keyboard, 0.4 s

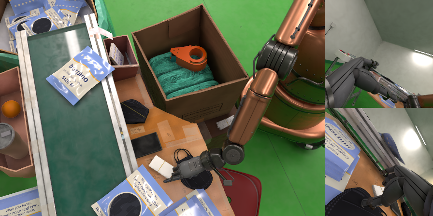R 50 1079 228, -41 91 -10, -87 -42 -27, 57, tips 15 -7 102, 13 89 104, 5 37 63, -8 34 55. L 592 876 209, -98 -5 20, 17 36 92, 81, tips 13 10 103, 18 -89 104, 3 -89 105, -11 -90 102. Camera 1731, 0 91 41, 100 0 0

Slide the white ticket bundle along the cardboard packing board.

R> r2 s1 x1 thumb 3 -1 0
